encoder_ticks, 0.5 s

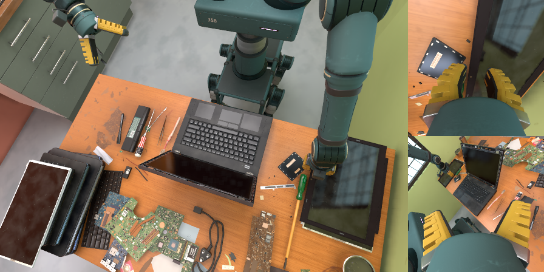R joints 22 17 -8 111 49 56 76, 512 -285 1127, 38 72 -59, 72 -62 -30, 86. L joints 2 64 -31 85 -3 27 -12, 579 378 811, 0 17 -98, -1 98 17, 35. Torso joints 164. Camera 793 172 1590, -25 -24 -94, -34 93 -15
2294,2240,1960,3312,2603,2690,2915,86,2068,2771,1690,3017,2019,2351,1910,35,164

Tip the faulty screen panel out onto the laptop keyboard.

2216,2226,1975,3387,2640,2472,2986,54,1969,2722,1684,3021,2135,2408,2113,34,164
